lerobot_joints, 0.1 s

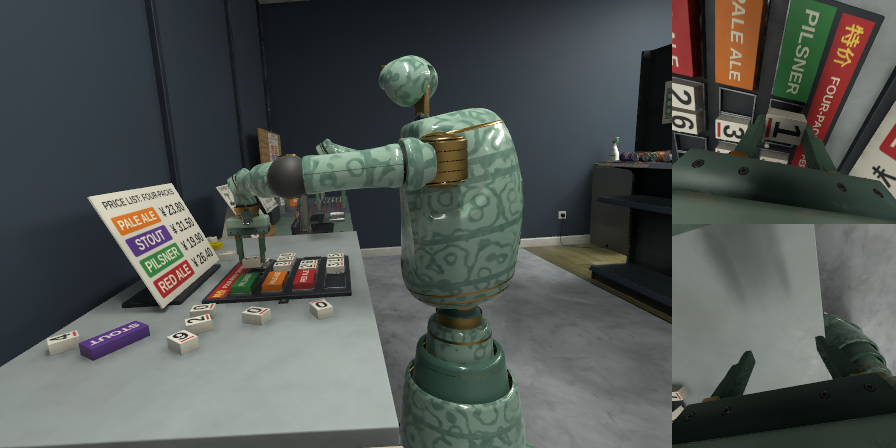R joints 70 78 -48 120 139 -131 -9, 397 -389 999, 0 0 -100, -99 -11 0, 85. L joints 98 11 -94 67 122 -102 4, 575 46 918, 0 -1 -100, 99 10 0, 49. Torso joints 285. Base. Camera 206 1041 1188, 12 -98 -18, -99 -11 -7
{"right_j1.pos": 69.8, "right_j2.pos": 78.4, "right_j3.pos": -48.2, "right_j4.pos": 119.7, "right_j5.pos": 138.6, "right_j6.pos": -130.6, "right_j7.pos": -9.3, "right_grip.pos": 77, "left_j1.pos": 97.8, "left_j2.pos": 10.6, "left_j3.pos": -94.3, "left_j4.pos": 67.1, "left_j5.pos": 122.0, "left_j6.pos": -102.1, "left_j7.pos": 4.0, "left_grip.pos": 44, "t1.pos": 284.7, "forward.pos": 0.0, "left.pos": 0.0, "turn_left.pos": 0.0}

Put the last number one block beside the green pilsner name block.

{"right_j1.pos": 69.9, "right_j2.pos": 78.4, "right_j3.pos": -48.2, "right_j4.pos": 119.7, "right_j5.pos": 138.6, "right_j6.pos": -130.7, "right_j7.pos": -9.3, "right_grip.pos": 77, "left_j1.pos": 96.7, "left_j2.pos": 10.6, "left_j3.pos": -94.4, "left_j4.pos": 66.6, "left_j5.pos": 120.8, "left_j6.pos": -101.2, "left_j7.pos": 3.3, "left_grip.pos": 32, "t1.pos": 284.7, "forward.pos": 0.1, "left.pos": 0.1, "turn_left.pos": 0.0}
